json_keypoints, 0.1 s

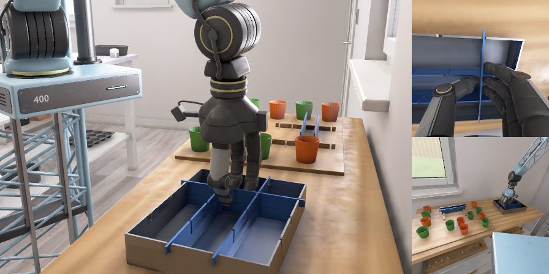R 658 53 47, -4 7 -100, -37 93 8, 5, tips 0 -14 175, 30 14 178, 0 15 177, -30 15 178. Camera 1111 -466 356, -67 68 -29, 71 70 0
{"arm": {"points": [662.1, 44.0, 166.6, 662.4, 41.0, 46.0, 653.2, 64.3, 48.0], "thumb": [0.0, -13.9, 175.4], "index": [30.3, 14.3, 177.8], "middle": [0.0, 14.6, 177.2], "ring": [-30.3, 14.9, 177.8]}}

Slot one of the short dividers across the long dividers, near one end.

{"arm": {"points": [662.2, 44.1, 168.5, 663.1, 39.8, 47.7, 652.7, 65.8, 50.0], "thumb": [0.0, -16.5, 175.4], "index": [30.3, 15.2, 177.8], "middle": [0.0, 15.5, 177.3], "ring": [-30.3, 14.2, 177.8]}}
